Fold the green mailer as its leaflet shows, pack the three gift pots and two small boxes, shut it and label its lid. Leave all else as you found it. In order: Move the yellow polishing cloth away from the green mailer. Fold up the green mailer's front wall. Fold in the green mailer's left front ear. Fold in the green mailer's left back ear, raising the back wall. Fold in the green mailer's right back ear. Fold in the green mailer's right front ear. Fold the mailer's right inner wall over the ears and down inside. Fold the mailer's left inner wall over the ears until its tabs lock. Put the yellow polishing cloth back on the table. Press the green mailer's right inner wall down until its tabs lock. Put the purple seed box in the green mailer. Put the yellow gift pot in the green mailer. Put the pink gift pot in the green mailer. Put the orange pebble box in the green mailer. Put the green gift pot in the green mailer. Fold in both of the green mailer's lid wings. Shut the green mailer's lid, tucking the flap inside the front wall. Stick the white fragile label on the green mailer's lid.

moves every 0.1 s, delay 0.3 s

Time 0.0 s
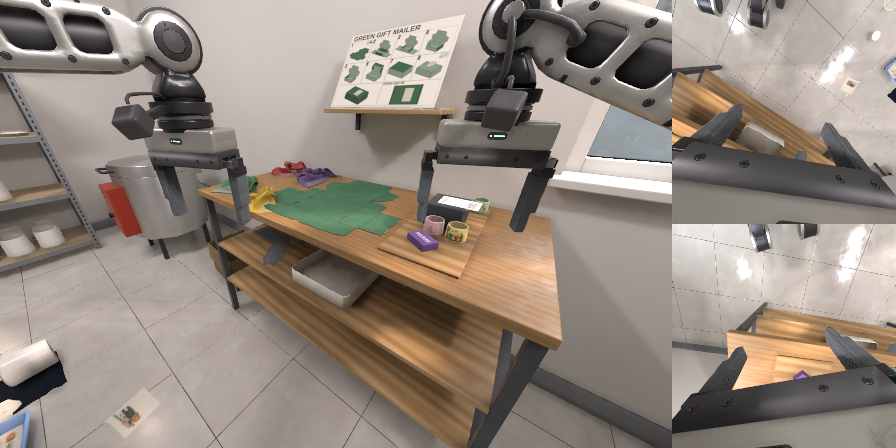C526 R547538321500600500404500528110e590514273 L452540334500600500404500528110e402492282 E516527

hold
E494510
E481534
E466561
E457576
E460569
E474545
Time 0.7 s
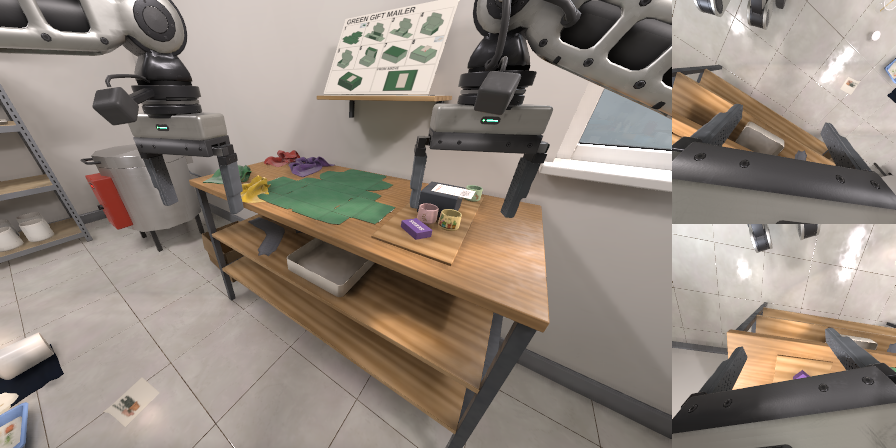C532 R541535325500600500402500522110e587511279 L446538331500600500403500522110e399489276 E512533

hold
hold
hold
hold
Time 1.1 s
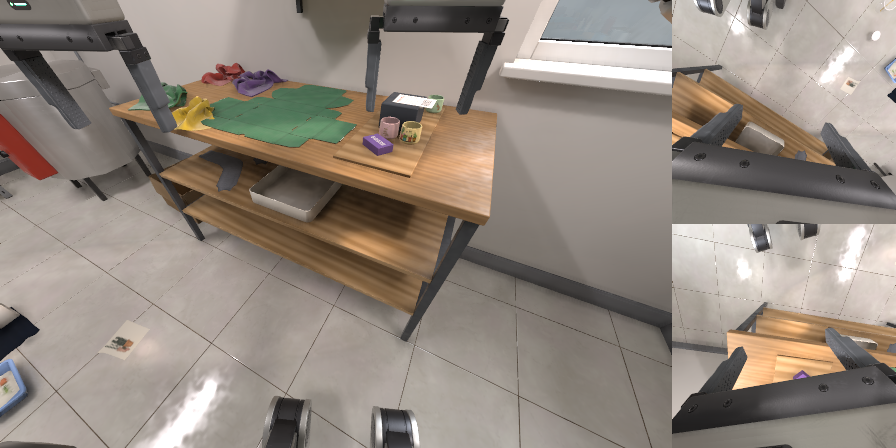C546 R527530332500600500400500509110e579506293 L432532325500600500400500509110e393484264 E504547

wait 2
R500499500 L500499500
R500496500e500496500 L500496500e500496500
R500491500e500491500 L500491500e500491500
R500486500e500486500 L500486500e500486500
R500482500e500482500 L500482500e500482500
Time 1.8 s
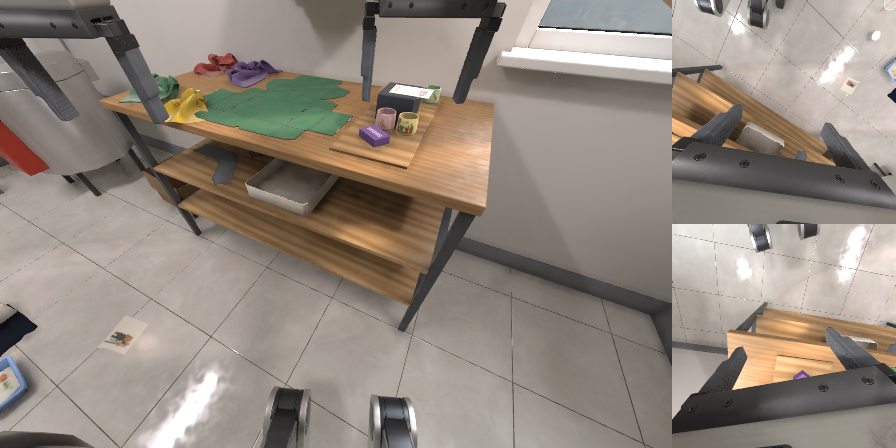C546 R526529332500600500400500508110e578506293 L431532325500600500400500508110e393484264 E504547

R500477500e499478500 L500477500e501478500
R500474500e498476500 L500474500e501477500
R500475500e499476500 L500475500e501478500
R500478500e500478500 L500478500e500479500
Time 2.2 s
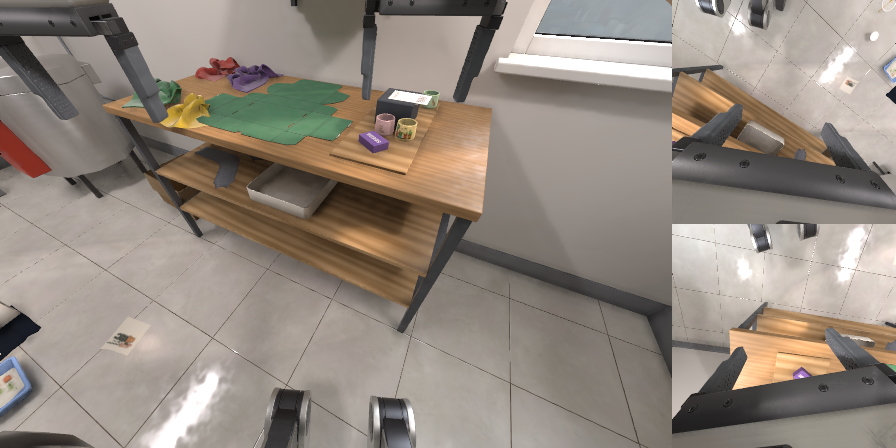C546 R526529332500600500400500508110e578504293 L431532325500600500400500508110e393482264 E504547

R500479500e500479500 L500479500e500479500
R500479500e500479500 L500479500e500479500
R500480500e500480500 L500480500e500479500
R500480500e500480500 L500480500e500479500
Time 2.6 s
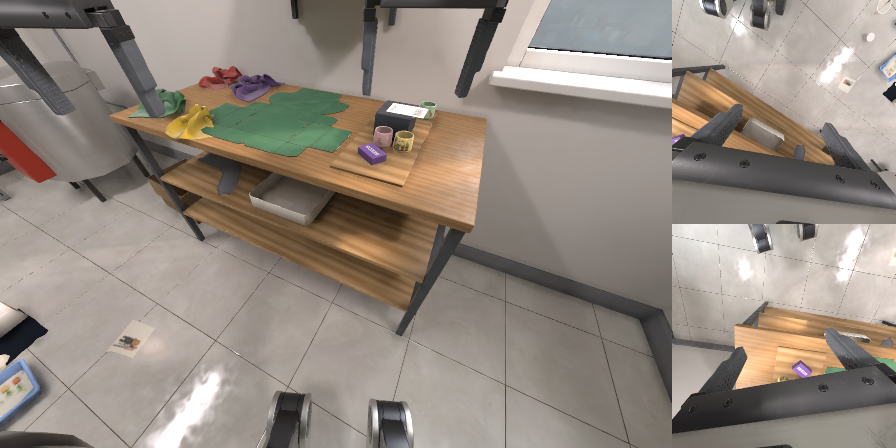C546 R526528332500600500400500508110e578505293 L431530325500600500400500508110e393483264 E504547

R500480500e500480500 L500481500e500479500
R500479500e500479500 L500479500e500479500
R500479500e500479500 L500479500e500479500
R500479500e500479500 L500479500e500479500
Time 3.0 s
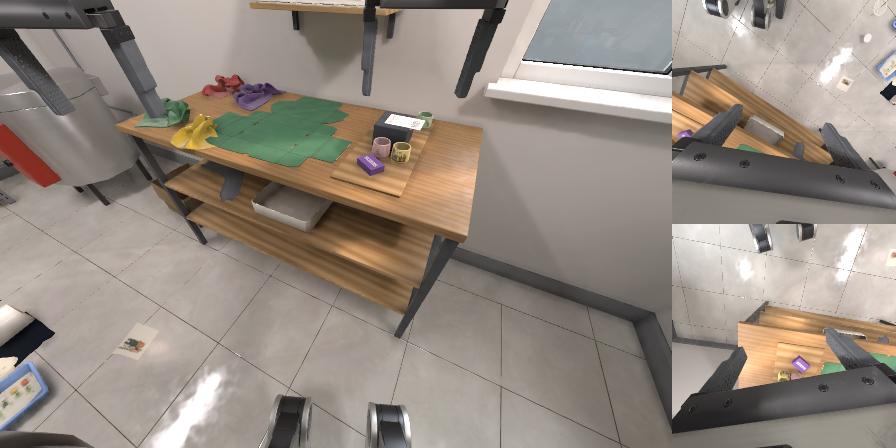C546 R526528332500600500400500508110e578504293 L431530325500600500400500508110e394482264 E504547

R500480500e500479500 L500480500e500479500
R500479500e500479500 L500478500e500479500
R500480500e500479500 L500480500e500479500
R500479500e500479500 L500480500e500479500
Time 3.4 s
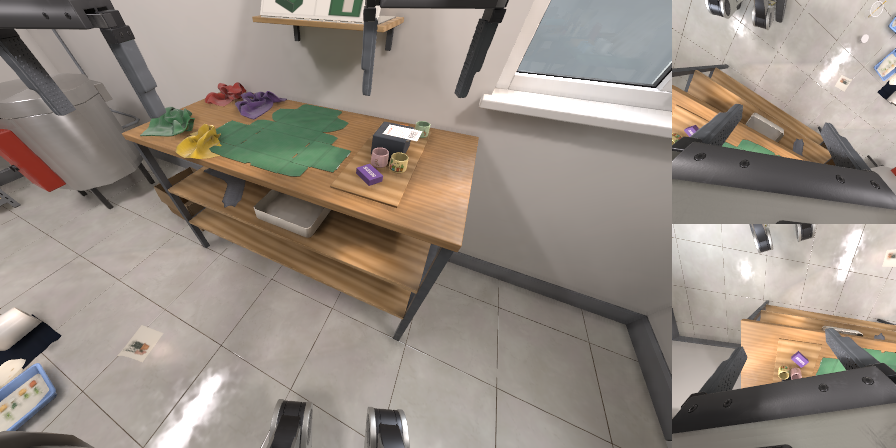C546 R526528332500600500400500508110e578505293 L431531325500600500400500508110e394483264 E504547

R500479500e500479500 L500479500e500479500
R500479500e500479500 L500479500e500479501
R500482500e501481500 L501482500e499480501
R500488500e502485501 L500487500e498483501
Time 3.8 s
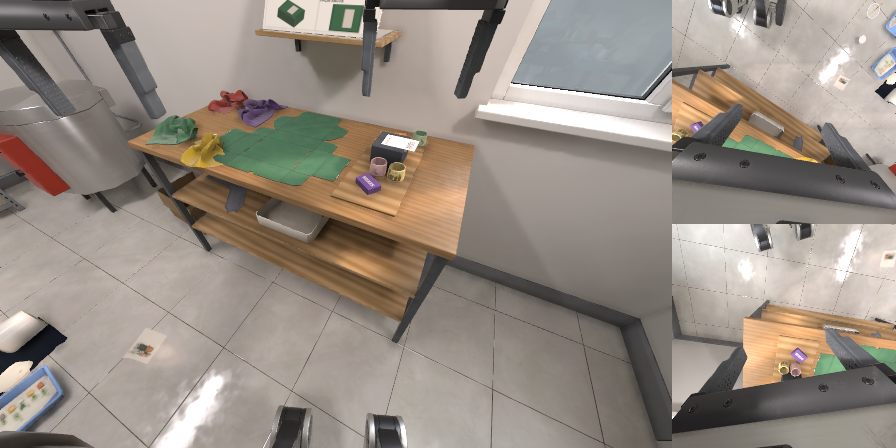C546 R526528332500600500400500508110e578505293 L431530325500600500400500508110e394483264 E504547

R500494500e502491500 L500493500e499490500
R500498500
hold
hold
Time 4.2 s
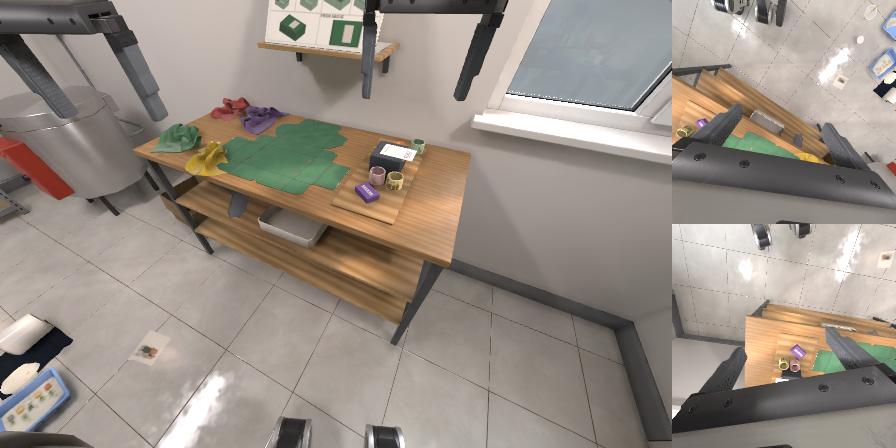C546 R526530332500600500400500508110e578506293 L431532325500600500400500508110e393484264 E504547

hold
B500500502
B500500508
B500500518
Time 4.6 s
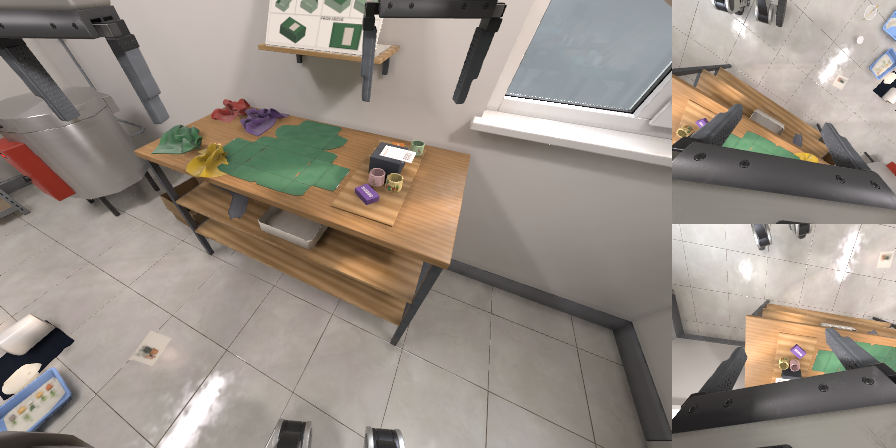C546 R526529332500600500400500508110e578506293 L431532325500600500400500508110e393484264 E504547

B500500529
R499499500 L499500500 B500500539
B500500548
R499500500 L499500499 B500500556
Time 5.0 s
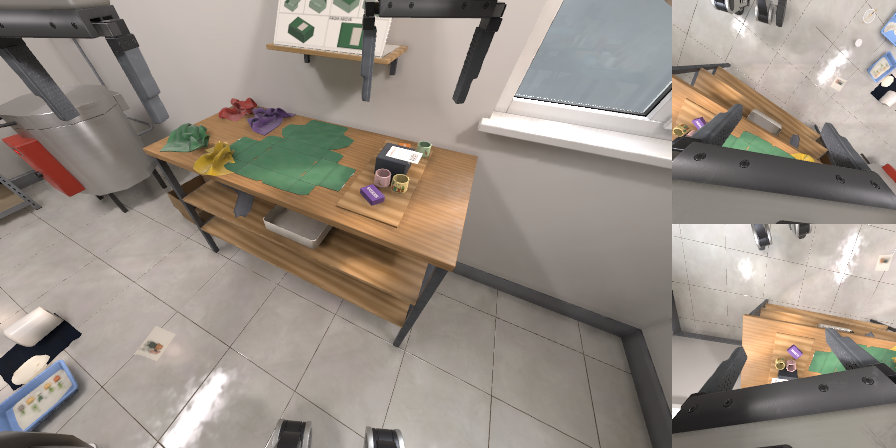C546 R526529332500600500400500508110e578506293 L431532325500600500400500508110e393484264 E504547

R499500500 L499500499 B500500563
R499500500 B500500569
L499500500 B500500574
B500500578
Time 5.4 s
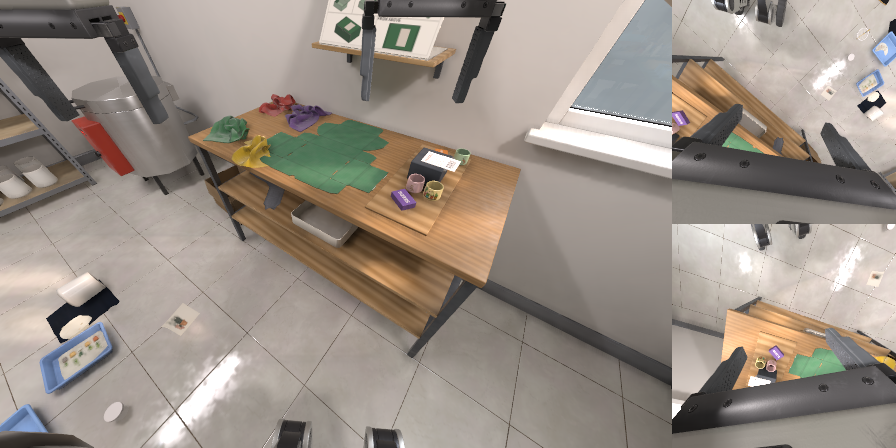C546 R526529332500600500400500508110e580506291 L431532325500600500400500508110e394484266 E504547

B500500580
B500500581
B500500581
B500500579
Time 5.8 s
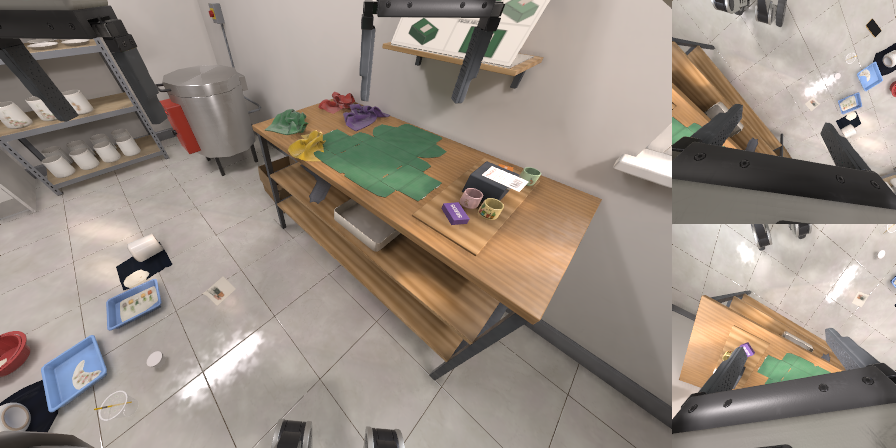C546 R526529332500600500400500508110e580506291 L431532325500600500400500508110e394484267 E504547

B500500575
B500500570
B500500564
B500500558
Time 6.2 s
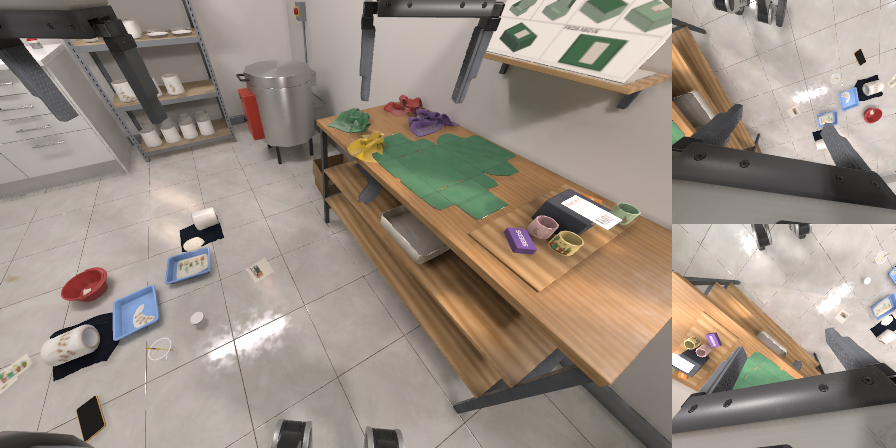C546 R526529332500600500400500508110e578506293 L431532325501600500400501508110e393484263 E504547

B500500550
B500500541
L501499500 B500500531
R501500500 B500500521
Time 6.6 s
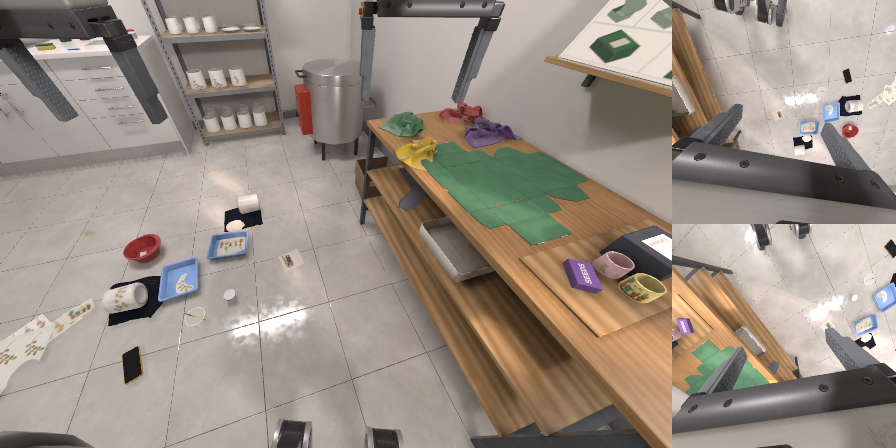C546 R526529332500600500400500508110e578506293 L431532325501600500400501508110e393484263 E504547

L501500501 B500500511
R502500500 L501500501 B502500503
B507500500
B514500500
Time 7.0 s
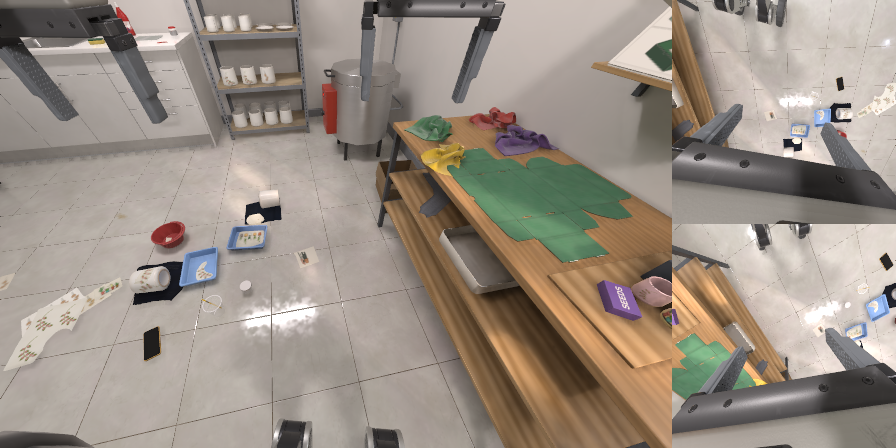C546 R526529332500600500400500508110e578506293 L431532325500600500400500508110e393484264 E504547

B521500500
B528500500
B535500500
B541500501
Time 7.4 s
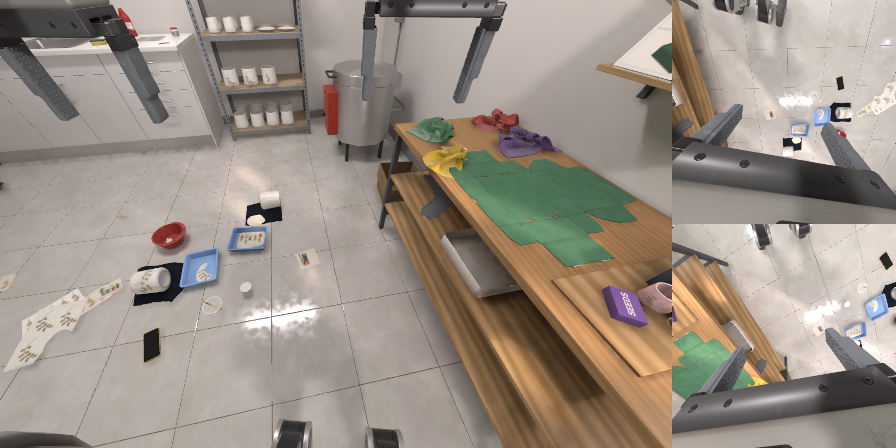C546 R526529332500600500400500508110e578506293 L431532325500600500400500508110e393484264 E504547

B546500501
B551500500
B556500500
B561500500
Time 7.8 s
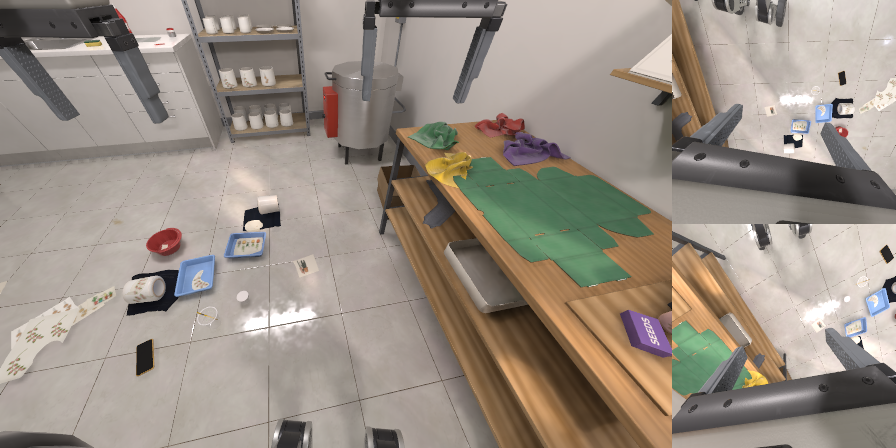C546 R526529332500600500400500508110e578506293 L431532325500600500400500508110e393484264 E504547

B565500501
B568500501
B570500501
B571500500
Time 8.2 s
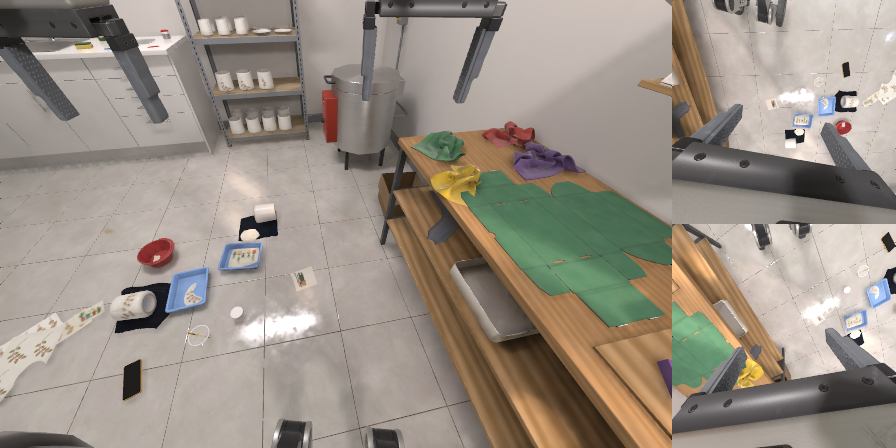C546 R526529332500600500400500508110e578506289 L431532325500600500400500508110e393484260 E504547

B572500500
B573500500
B574500501
B573500501
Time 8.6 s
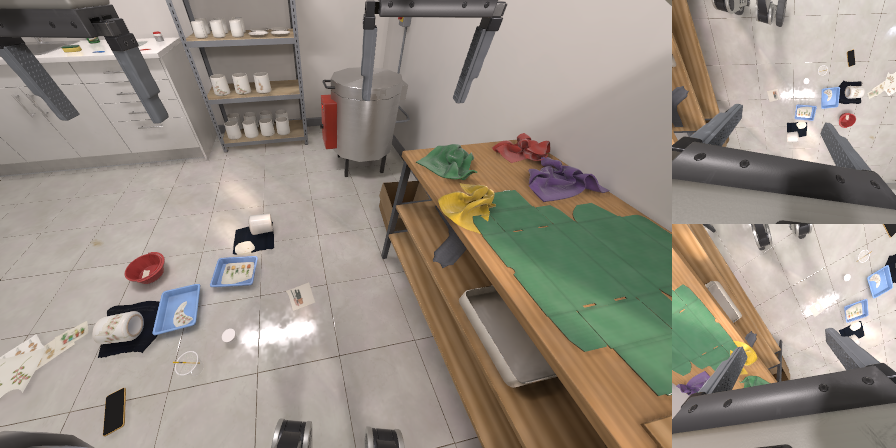C546 R526529332500600500400500508110e578506289 L431532325500600500400500508110e393484260 E504547

B571500500
B568500500
B565500500
B562500501
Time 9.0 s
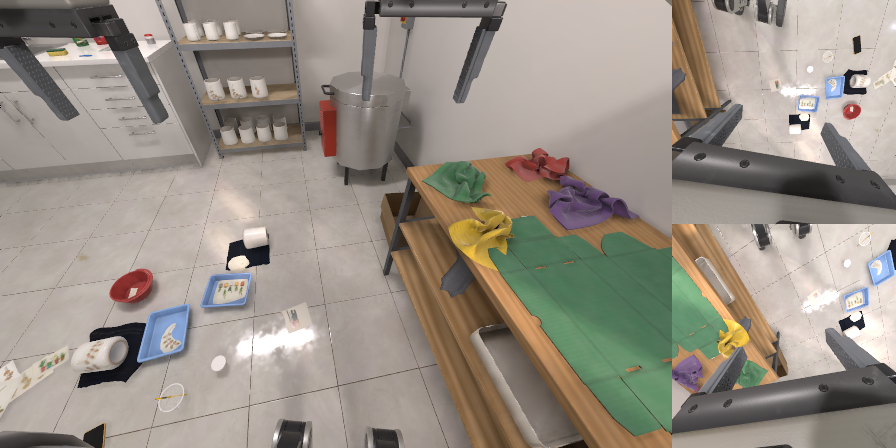C546 R526529332500600500400500508110e578506293 L431532325500600500400500508110e393484264 E504547

B558500501
B553500500
B548500500
B542500500
